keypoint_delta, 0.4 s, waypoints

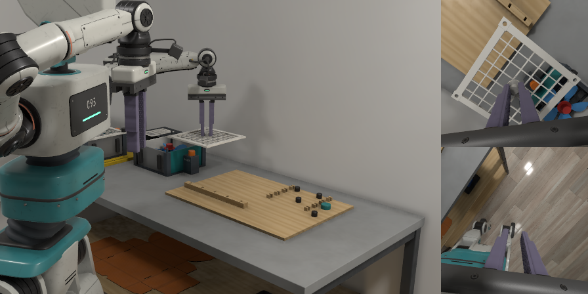R -169 331 1178, 0 100 0, -23 0 -97, 26. L -40 513 1988, 1 100 -1, -100 1 -4, 17. Base. Camera 1521, 0 27 96, 100 -2 0

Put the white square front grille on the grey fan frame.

R500500500500499500500499500 L409520589515500503482500501 B500500500
